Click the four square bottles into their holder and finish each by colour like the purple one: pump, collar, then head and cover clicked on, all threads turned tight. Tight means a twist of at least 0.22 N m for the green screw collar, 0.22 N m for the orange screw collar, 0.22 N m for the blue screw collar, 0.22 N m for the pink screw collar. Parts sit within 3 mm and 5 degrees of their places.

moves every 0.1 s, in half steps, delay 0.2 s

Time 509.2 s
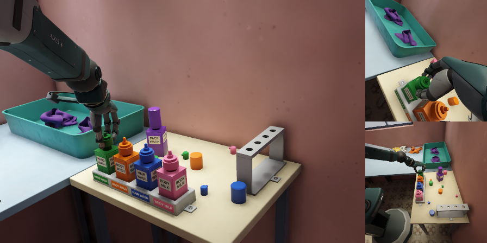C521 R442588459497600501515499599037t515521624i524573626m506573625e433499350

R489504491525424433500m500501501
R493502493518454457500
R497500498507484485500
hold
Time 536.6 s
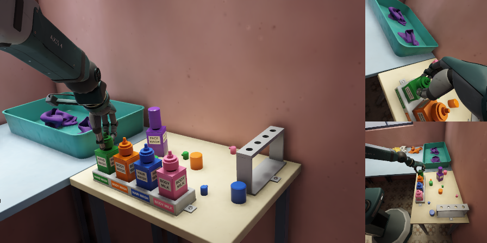C521 R441589459494600502520499598030t515524624i524568625m506570625e433499350

R505504492526542538500
hold
R499502497501502503500
hold
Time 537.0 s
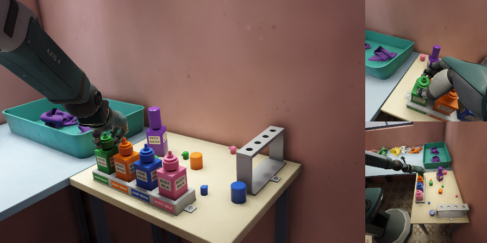C521 R442590459462585536569500573030t515525624i524569626m506570624e433497344

hold
R498500499498496496500t501509498i499495498m500495499
R497500501492488490500t500503500i500498500m500498500
R494498506476462468500t500499500i500501500m500501500
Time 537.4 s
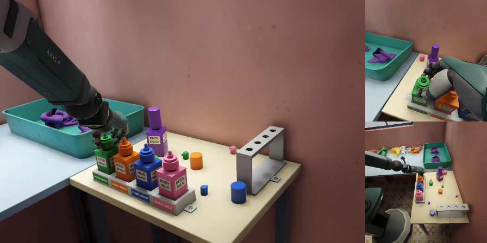C521 R442590459461584538571500571030t515524624i524569626m506570624e433497344

R492496509464432446500t499497500i500503500m500503500
R489498510469416434500t499497500i500503500m500503500
R487496506480410435500
R487496501493408434500i500503500m500500501
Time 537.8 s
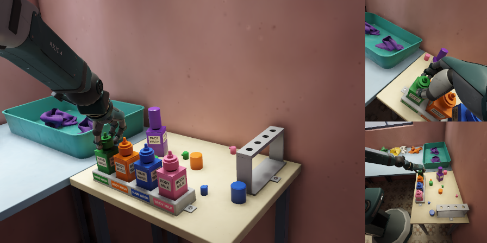C521 R442590459471594520555499584032t516523624i525570626m506571624e433498348

R487500499503408433500t500499500i499502500m500500501
R487504494517414430500
R489504491525422433500m500501500
R493502493518454457500
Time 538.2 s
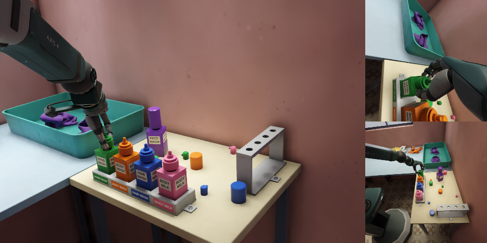C521 R441590459522597505480499598038t515521624i524574626m506573625e432499350

R497500498507484485500
hold
R500500500500500500500
Rt500505500i500494500m500495500
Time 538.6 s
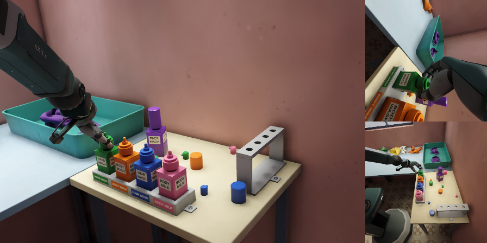C521 R441590459546584529446500584039t515520624i524574626m506574625e431497345

R500500500499502502500
R500500500497504505500t500505500i500494500m500495500
R502500501494514513500t500501500i500498500m500499500
R502498504488526526500t501506499i500496499m500498499
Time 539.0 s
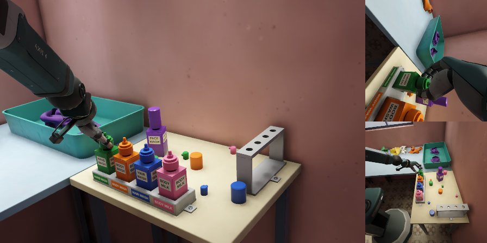C521 R441590459546584529446500584033t515522625i524570626m506571625e431497346

R507498507482548543500t502511497i499494498m500495498
R510498507482568557500t502514497i499493498m500493498
R511498505489580562500t502511498i499495499m500495499
R512498500498586563500t501508498i499496499m500496499
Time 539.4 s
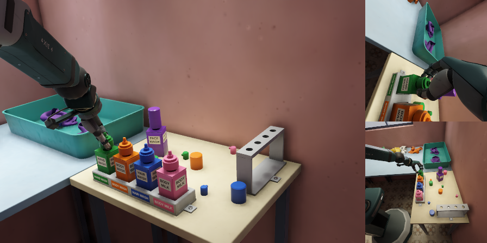C521 R441590459532594513465499594030t515524624i524569626m506570625e431498348

R511500498509586563500
R512504493519586562500t502509498
R509504489531580563500t502510498i499495499m500495499
R508506488539570558500t502511498i499494499m500494499
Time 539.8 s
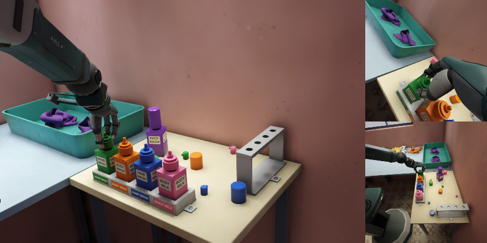C521 R441590459489599504528499596030t514524624i524568625m506570625e433499350

R505504492527542536500m500493498
R503502495510514514500t502511498i499493498
hold
R499500497500500500500m499494499
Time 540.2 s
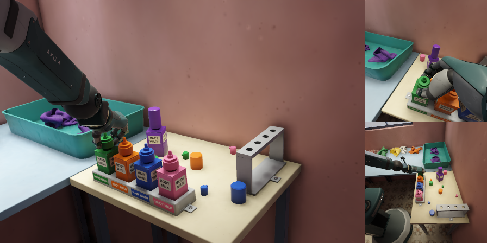C521 R442590459461584538570500571030t515524624i524569626m507570625e433497345

Rt500509498i499495499m499495499
R498500499497496498500t500503500i500498500m500498500
R499498502490488489500t500499500i500501500m501501500
R494498506477462466500t500497500i500503500m501503500
